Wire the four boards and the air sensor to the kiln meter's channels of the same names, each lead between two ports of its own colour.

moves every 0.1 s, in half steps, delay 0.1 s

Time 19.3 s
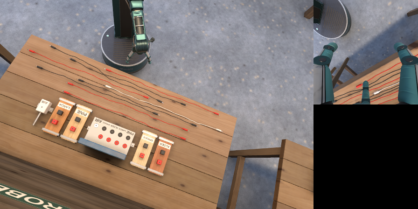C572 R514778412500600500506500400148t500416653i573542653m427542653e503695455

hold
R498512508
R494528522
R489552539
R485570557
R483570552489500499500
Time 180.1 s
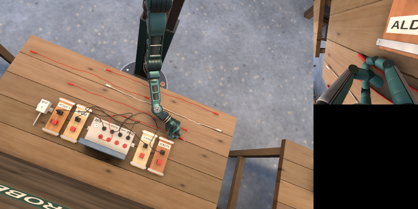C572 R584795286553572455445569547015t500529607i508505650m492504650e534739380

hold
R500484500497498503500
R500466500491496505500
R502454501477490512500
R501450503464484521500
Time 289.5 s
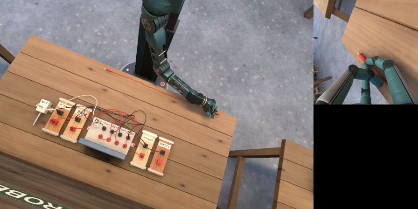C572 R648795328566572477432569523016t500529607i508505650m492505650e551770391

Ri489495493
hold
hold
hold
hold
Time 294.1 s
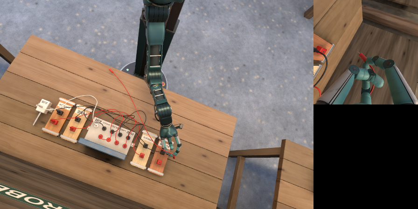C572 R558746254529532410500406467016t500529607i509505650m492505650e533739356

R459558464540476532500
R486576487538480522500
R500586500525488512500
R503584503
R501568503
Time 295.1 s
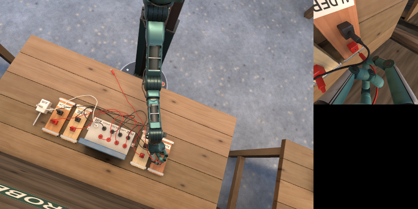C572 R550773248534562429526421444016t500529607i509505650m492505650e532726345

R500500500
R500500500502500501500
R502502501506500505500
R504506502508500510500
R504506502
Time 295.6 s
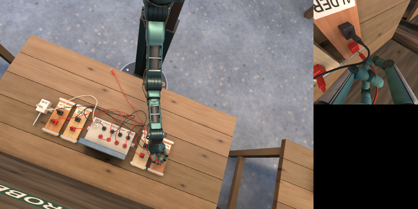C572 R551774248531566431529425441016t500529607i509505650m492505650e533724343

R500506500
R497508501
R497508501
R500512500
R500512500
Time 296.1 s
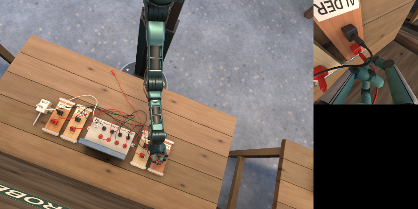C572 R551776248531566432530425441016t500529607i509505650m492505650e533724343

R502508501
hold
R500506500502500501500
hold
hold
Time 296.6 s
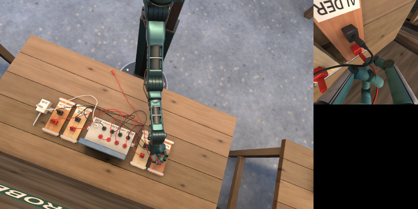C572 R551776248530566431530425441016t500529607i509505650m492505650e533723343

hold
R501510503
R499516502
R499518502
R499518502
R501522503
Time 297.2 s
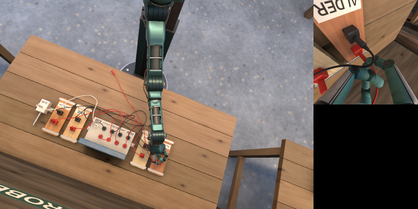C572 R551778248530566431530425441016t500529607i509505650m492505650e533723343

R501524503
R501528503
R500528500
R499530502
R499534502
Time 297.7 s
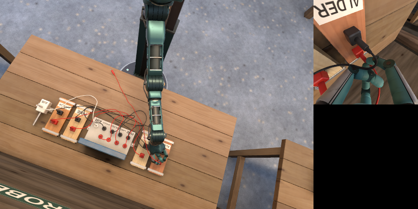C572 R551779248531565431530424442016t500529607i509505650m492505649e533723343

R499536502t500500498
R502508492502500501500
hold
R502508492
hold
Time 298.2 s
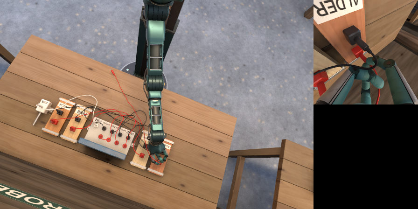C572 R551779248531565430530424443016t500529605i509505649m492504649e533723343

Rt500500501
hold
Rt500500502i492496496m508496496
Ri509505499m491505499
R500508496500500500500
R500508496t500500499i509505499m491505499
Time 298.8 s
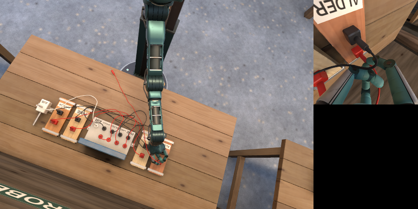C572 R551779248531565430530424442020t500529607i511507648m490506648e533723343

Rt500500498i508504500m494504501
Ri500500502m500500502
Ri496498503m503498503
Ri493496502
Rt500500501i496498502m502499502
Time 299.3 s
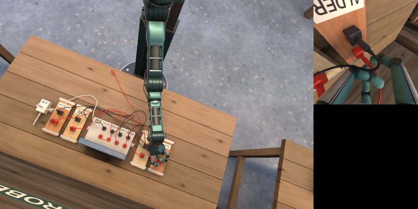C572 R551780247531565430530424443028t500529605i517510651m484509650e533723343

Rt500500502
Ri499499502
Ri498499502
hold
Ri497499500
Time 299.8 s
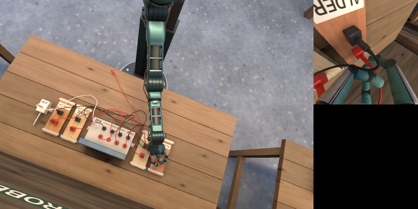C572 R551780247531565430530424443025t500530607i514508654m486508652e533723343

R497490507i497499499
R492476518i498499497
R485456533498500499500i500500497
R480438544494500499500
R477430549i502501501
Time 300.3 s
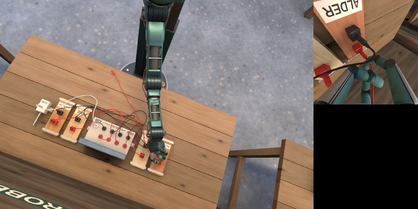C572 R548772253531564429530423444024t500529607i512507651m486508652e532732349

R478432547498500499500
R482442538m500500501
R487458527
R492476516
R497490507
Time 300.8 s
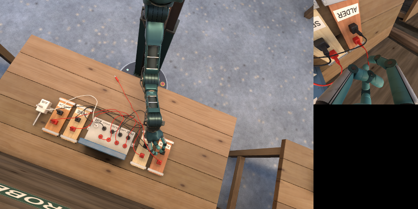C572 R544758263531563429530423444025t500530607i514508652m486508653e530736354

hold
hold
hold
hold
hold
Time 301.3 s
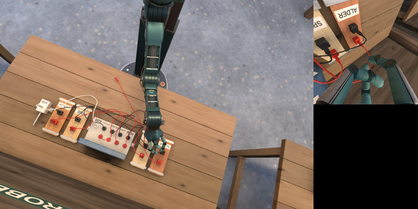C572 R544758263531563429530422444025t500530607i514508652m486508653e530736354

hold
R500496500
R500486500e500486500
R500470500e500468500
R500456500e501456498
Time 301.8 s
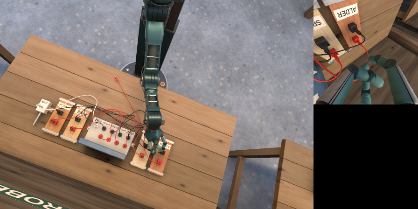C572 R544755263531563429530422444025t500529607i514508652m486508653e530733353

R500448500e502454496
R500450500e502456496
R500458500e500458500
R500460500e500458500
R500462500e499460502
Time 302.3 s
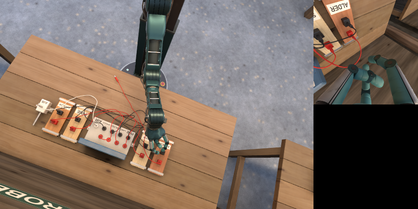C572 R544742263531563429530422444025t500530607i514508652m486508653e530722353

R500474500e500464504
hold
hold
hold
hold
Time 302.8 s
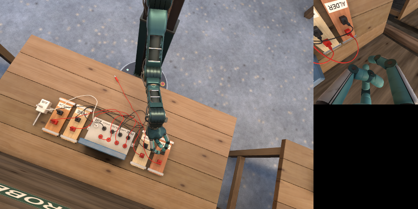C572 R544739263531563429530423444025t500530607i514508652m486508653e530717354

hold
B500500501
B500500505
B500500512
B500500520
B500500527
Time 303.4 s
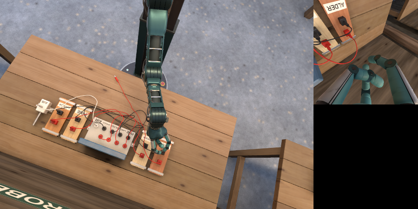C572 R548739263533563430531422445025t500530607i514508652m486508653e532717353

R502500501 B500500533
B500500539
R502500501 B500500546
R502498501 B500500552
B500500558
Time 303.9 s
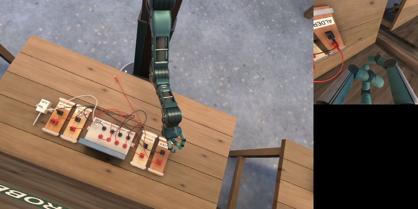C572 R572739267542563435538422450025t500529607i514508652m486508653e544717354

R502500501 B500500562
R502500501 B500500567
R502500501 B500500571
B500500575
B500500579
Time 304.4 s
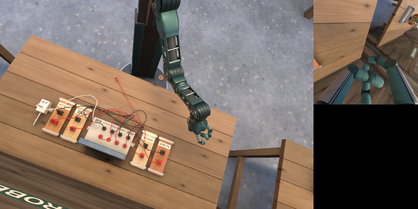C572 R611739281557563447549422461025t500530607i514508652m486508653e564717359

B500500582
B500500584
B500500585
B500500586
B500500586
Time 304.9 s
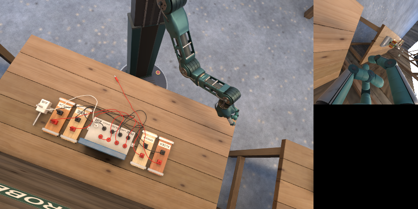C572 R650739307569563464558423476025t500530607i514508652m486508653e581717369

B500500587
B500500586
B500500585
B500500583
B500500580
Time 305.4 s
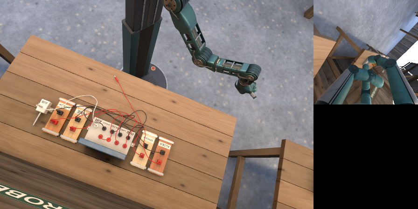C572 R686739355577563490563423497025t500529607i514508652m486508653e602717391

B500500577
B500500573
B500500569
B500500564
B500500560
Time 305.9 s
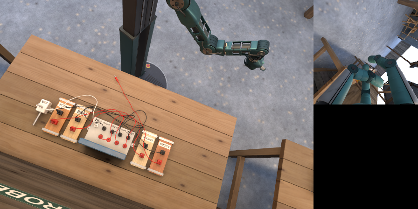C572 R702739399577563511562423514025t500530607i514508652m486508653e610717410

B500500554
B500500548
R499500497 B500500542
B500500536
B500500529
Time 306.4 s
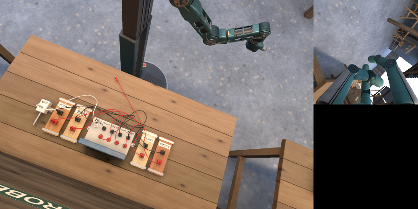C572 R705739430573563525558423525025t500530607i514508652m486508653e613717423

B500500522
B500500515
R500500496 B500500508
B504500503
B514500500
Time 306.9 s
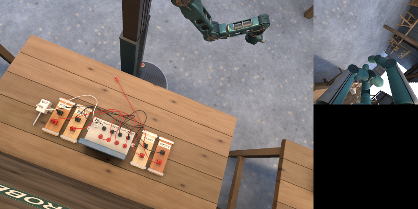C572 R705739440572563530556422529025t500530607i514508652m486508653e614717427

R503500499 B529500499
B544500499
B554500500
B558500500
B557500500
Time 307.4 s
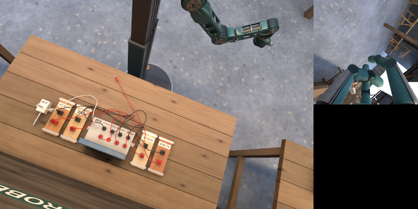C572 R724739433572563530556422529025t500529607i514508652m486508653e636717419

B551500500
B541500500
B527500500
hold
B501500496
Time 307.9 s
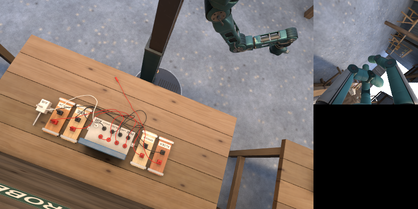C572 R745740425571563530557423529025t500530607i514508652m486508653e653717412

B498500490
B500500483
B500500476
B500500469
R504504495 B500500462
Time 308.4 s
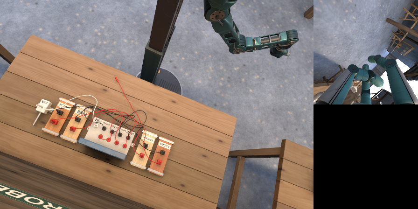C572 R744739416573563526558422526025t500530607i514508652m486508653e652717407

B501500456
B500500451
B500500445
B500500440
R501500498 B500500435
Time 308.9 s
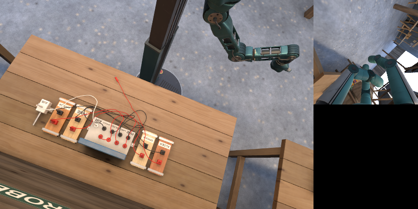C572 R741739389576563514561422516025t500529607i514508652m486508653e650717396

B500500431
R499500497 B500500426
B500500422
B500500420
B500500418
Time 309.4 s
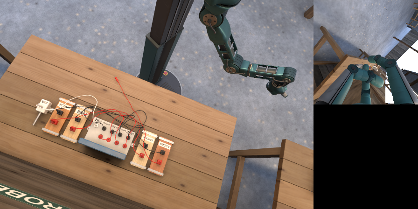C572 R726739341577563491563422498025t500530607i514508652m486508653e638717372

B500500415
B500500414
R498498499500502500500 B500500413
B500500413
B500500413
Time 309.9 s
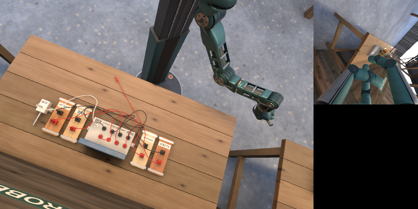C572 R698739302572563470560423480025t500530607i514508652m486508653e625717358

B500500415
B500500416
B500500418
B500500421
B500500425
